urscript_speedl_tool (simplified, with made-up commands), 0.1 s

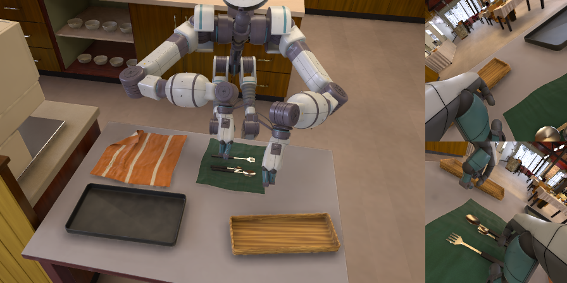R 73 965 993, 1 100 0, -15 0 -99, 26, tips 24 25 134, 25 89 135, 9 55 93. L 218 929 820, 1 100 4, 21 -4 98, 20, tips 24 -30 133, 25 -87 135, 8 -54 93. Base. Camera 997, 1 67 74, 100 -2 0

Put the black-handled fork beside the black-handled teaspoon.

right: speedl(in_tool([-0.030, 0.007, 0.012, 0.00, 0.00, -0.07]), a=5)
right: rq_move(221)
right: set_thumb([-0.002, 0.021, -0.006])
right: set_index([-0.007, 0.014, 0.001])
right: set_middle([0.000, 0.000, 0.000])
left: speedl(in_tool([0.000, 0.000, 0.000, 0.00, 0.00, 0.00]), a=5)
left: rq_move(213)
left: set_thumb([0.000, 0.000, 0.000])
left: set_index([0.000, 0.000, 0.000])
left: set_middle([0.000, 0.000, 0.000])
set_base([0.000, 0.000, 0.00])
